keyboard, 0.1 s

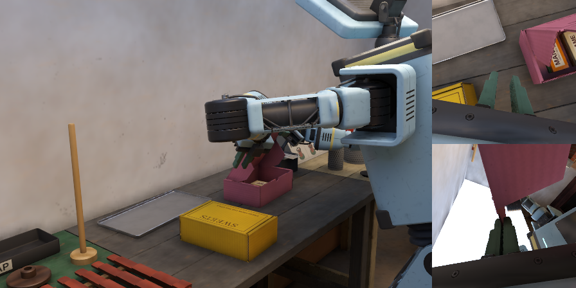R 224 355 1617, -44 -21 -87, 63 61 -47, 2. L 69 402 1377, -37 83 42, 89 19 41, 21. Base. Camera 572, 0 24 97, 100 2 0

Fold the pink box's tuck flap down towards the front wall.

R> d2 f3 s1 i4 j5 x2 L> a1 r1 k5 e9 z33
